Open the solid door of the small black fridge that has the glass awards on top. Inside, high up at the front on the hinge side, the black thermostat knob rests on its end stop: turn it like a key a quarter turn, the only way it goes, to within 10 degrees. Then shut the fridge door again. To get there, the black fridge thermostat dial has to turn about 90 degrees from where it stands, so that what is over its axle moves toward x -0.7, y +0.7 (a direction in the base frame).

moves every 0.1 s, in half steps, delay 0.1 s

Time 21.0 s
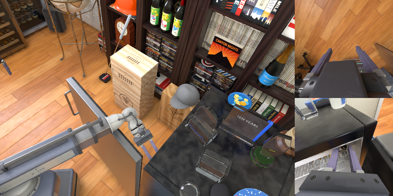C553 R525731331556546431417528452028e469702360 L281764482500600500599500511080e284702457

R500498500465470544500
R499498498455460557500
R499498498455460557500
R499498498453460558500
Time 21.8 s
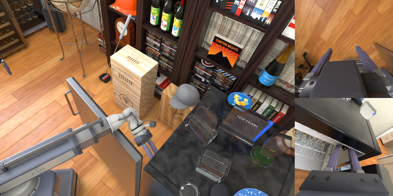C553 R525731331556547431449454427028e469702360 L281764482500600500599500511080e284702457

R497498500500500500483
hold
hold
hold
hold
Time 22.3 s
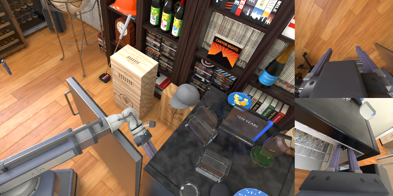C553 R525731330555546431449453428021e469702360 L281764482500600500599500511080e284702457

R502500503
R502500503505502497500
R502500503518514477500
R502500503536530457500
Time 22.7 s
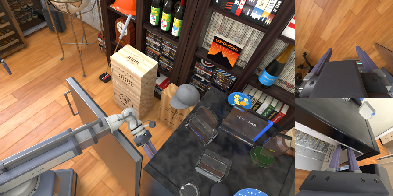C553 R525731330556546431445459427021e469702360 L281764482500600500599500511080e284702457

R502500503547540442500
R503500500550542440500
R503498500549544438500
R502498499547544442510
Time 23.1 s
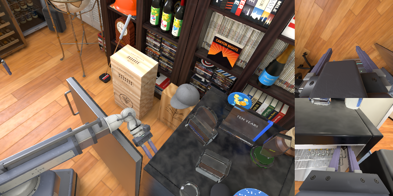C553 R525731331557546432420514442022e468702360 L281764482500600500599500511080e283702457

R502498496532532462507
R501498494514518482500
hold
hold
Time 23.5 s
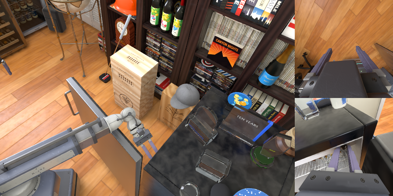C553 R525731331557546432418529452031e468702360 L281764482500600500599500511080e284702457

R502498499
hold
hold
R490498510498498504500
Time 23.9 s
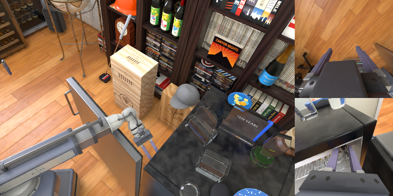C553 R525731331556546431417529453028e469702360 L281764482500600500599500511080e284702457

R480498524494494509500
R465498540489490515500
R457494550483488517507
R454472563474486509500
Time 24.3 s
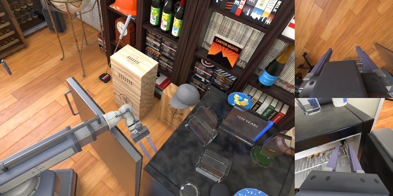C553 R519731338556546431418519446029e464702366 L281764482500600500599500511080e284702457

R453446573469484498500
R448428579465484488500
R443422578465484486500
R437422574465484486500
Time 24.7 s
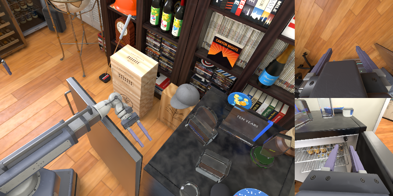C553 R509719353565527429425509434036e451702379 L281764482500600500599500511080e284702457

R432424573467484484500
R426426572470482485500
R422432570473480483500
R417438566478480483500
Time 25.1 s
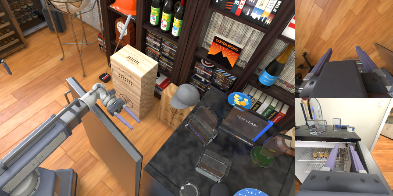C553 R492704369577503436436501423036e434702387 L281764482500600500599500511080e284702457

R412446566483478483500
R407458562490476485500
R400468559493474487500
R396482557497474492500
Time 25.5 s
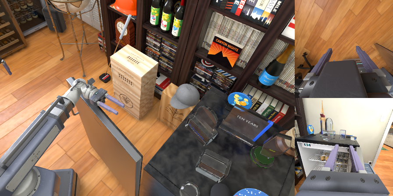C553 R476697380585492448448500415036e414702389 L281764482500600500599500511080e284702457

R395492553499474498500
R394504551500474503500
R393512549502472506500
R392520548504472509500
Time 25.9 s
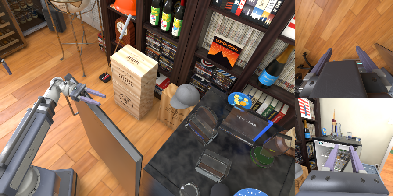C553 R454697391593492465465500406036e393702388 L281764482500600500599500511080e284702457

R392528545505472514500
R394536544504472517500
R393542542504470519500
R396548540503472522500
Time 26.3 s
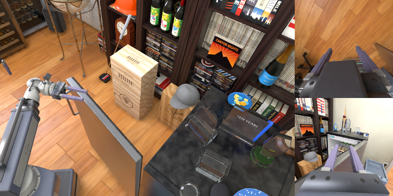C553 R430704401599504487487500401036e374702385 L281764482500600500599500511080e284702457

R397556539503472528500
R403566537502474530500
R408572533502474533500
R418574529498476536500
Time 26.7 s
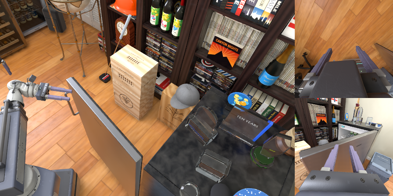C553 R413715407598521503503500400036e360702381 L281764482500600500599500511080e284702457

R427574528497478537500
R437574528497478537500
R444574532495478538500
R456572534494480536500
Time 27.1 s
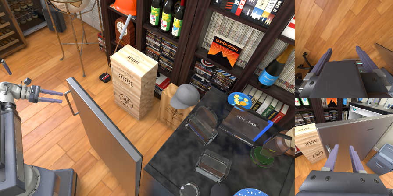C553 R400729413588544516518500402036e354702379 L281764482500600500599500511080e284702457

R466568539491480536500
R476564542491480536500
R486558542492480533500
R517536537493486522500
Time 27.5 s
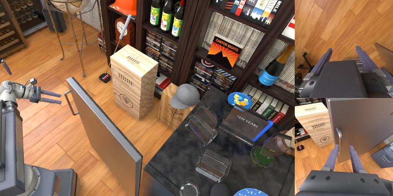C553 R394742421573564524531500405036e357702382 L281764482500600500599500511080e284702457

R548514530
R560502521
R548498515
R526498509
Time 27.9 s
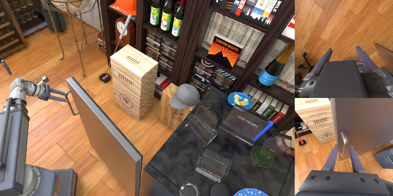C553 R403744426569568525534499406036e366702386 L281764482500600500599500511080e284702457

hold
hold
R499498498500500500465
hold
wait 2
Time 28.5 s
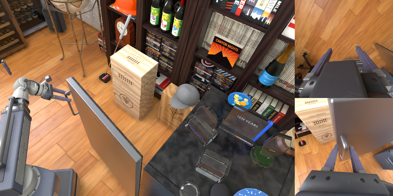C553 R405744426569568525534499406036e367702386 L281764482500600500599500511080e284702457

hold
hold
hold
hold
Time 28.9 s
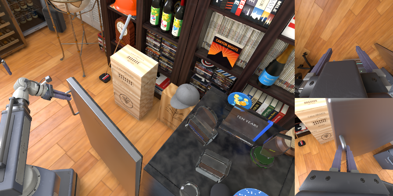C553 R405744426569568524534499406012e367702386 L281764482500600500599500511080e284702457

hold
hold
R517498520501502502500
R538500539501506502500
R566500561501510502500
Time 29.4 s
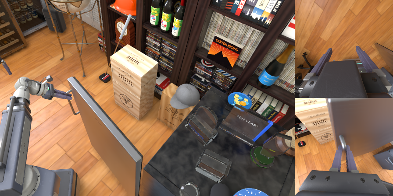C553 R409744429570568523531500405012e369702390 L281764482500600500599500511080e283702457

R583500571500510500500
R596500576500510500500
R599500574500512500500
R603500569500512500500
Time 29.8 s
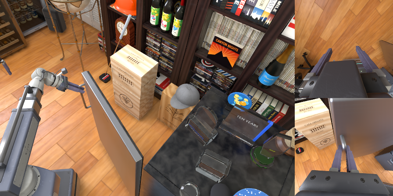C553 R426744442571568517523499403012e382702407 L281764482500600500599500511080e284702457

R607500564500512500500
R609500560500510500500
R613500555500512500500
R616500550500512500500
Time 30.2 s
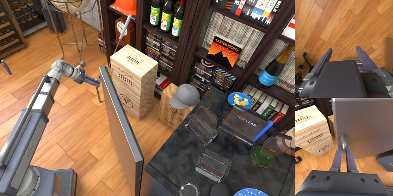C553 R447744454573568510514500401012e399702423 L281764482500600500599500511080e284702457

R617498544500512500500
R618498538500512500500
R619498533500512500500
R620498527500512500500
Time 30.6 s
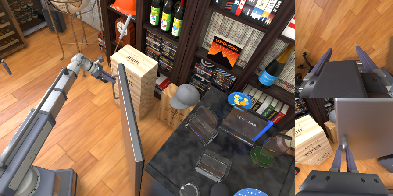C553 R471744461573568503504500400012e418702435 L281764482500600500599500511080e284702457

R622498523500512500500
R625498517500512500500
R626498511500510500500
R626498504500510500500
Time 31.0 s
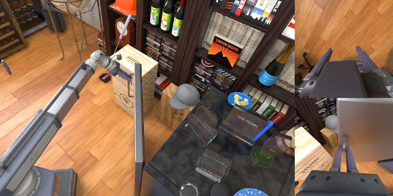C553 R495744465573568496495500400012e439702444 L281764482500600500599500511080e284702457

R625498499500512500500
R626498494500512500500
R627498488500512500500
R623498483500512500500
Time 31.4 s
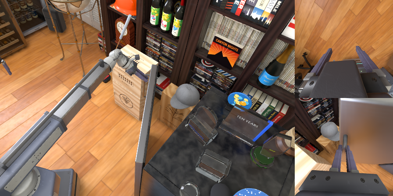C553 R519744464573568490486500401012e462702448 L281764482500600500599500511080e284702457

R621498477500512500500
R620498471500512500500
R620498466500512500500
R620498461500512500500
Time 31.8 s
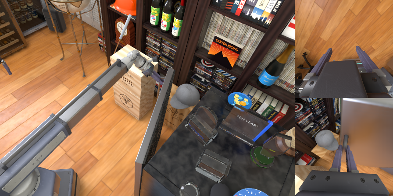C553 R542744459571568483477500403012e484702449 L281764482500600500599500511080e284702457

R618498455500512500500
R616498449500512500500
R611498445500512500500
R604498443500512500500
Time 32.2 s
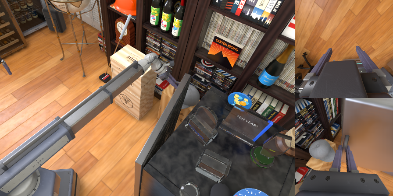C553 R568744448569568475467500406012e505702445 L281764482500600500599500511080e284702457

R592498447500510500500
R571498454500508500500
R553498464500506500500
R539498472
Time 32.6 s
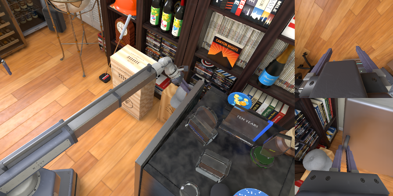C553 R580744441568568471461500408012e520702441 L281764482500600500599500511080e284702457

R529498479500502500518
R513498488
R497498500
hold
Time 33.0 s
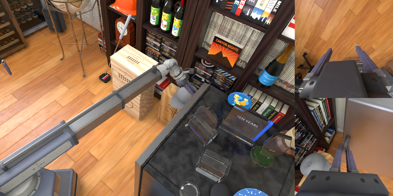C553 R584744438567568471460500408013e524702439 L281764482500600500599500511080e283702457

hold
R499496498
hold
hold
hold
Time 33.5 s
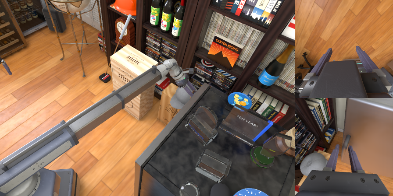C553 R584745438567568471461500408030e524702439 L281764482500600500599500511080e284702457

R475496510500500500540
R449496522500500500540
R420496535500500500540
R408496536502500499540
R400496542502500499535
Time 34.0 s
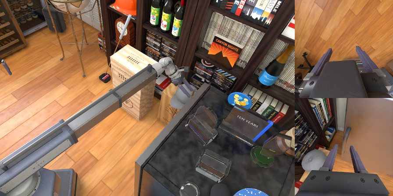C553 R573745443567568471461500408050e511702443 L281764482500600500599500511080e284702457

R406496537500500500500
R428496529
R452498519
R477498509
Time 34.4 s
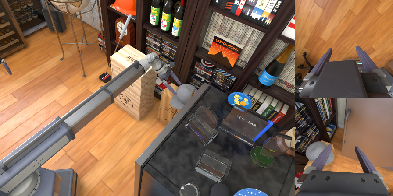C553 R556744450568568471461500408080e498702448 L281764482500600500599500511080e284702457

hold
hold
hold
hold
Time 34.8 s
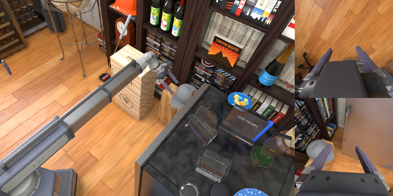C553 R555745450567568471461500408080e497702449 L281764482500600500599500511080e283702457

R499496498
hold
hold
R499496498
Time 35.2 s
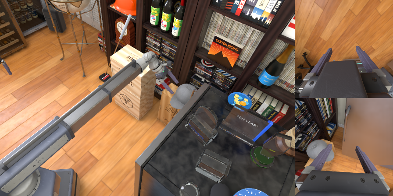C553 R555745450567568471461500408080e497702449 L281764482500600500599500511080e284702457

hold
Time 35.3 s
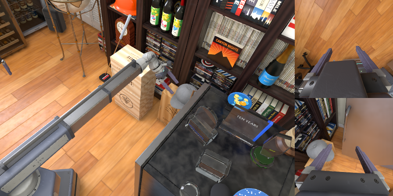C553 R555745450567568471461500408080e497702449 L281764482500600500599500511080e284702457

hold
hold
R499496498
hold
hold
hold
R499496498
done
